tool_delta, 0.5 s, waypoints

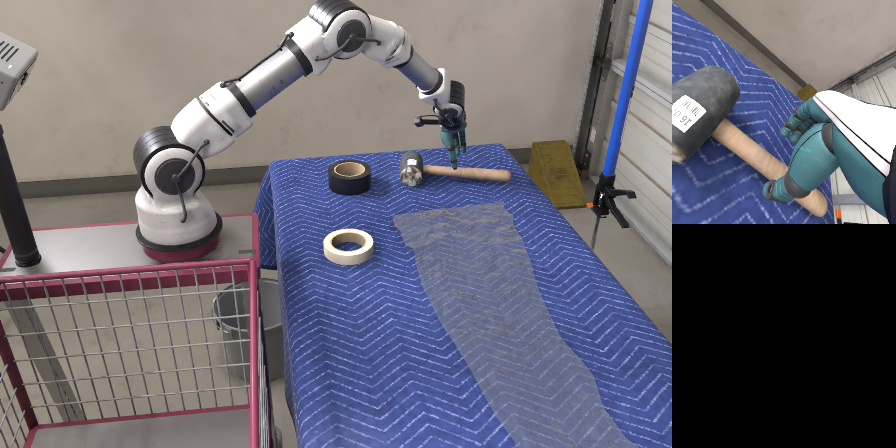R 298 765 1575, 21 98 -3, 13 0 99, 63, tips 15 8 125, 21 86 126, 4 86 126, -13 86 122. Camera 1596, -1 52 85, 100 2 0

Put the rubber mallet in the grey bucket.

R501501504500500500501i500500500m500499500r500500500
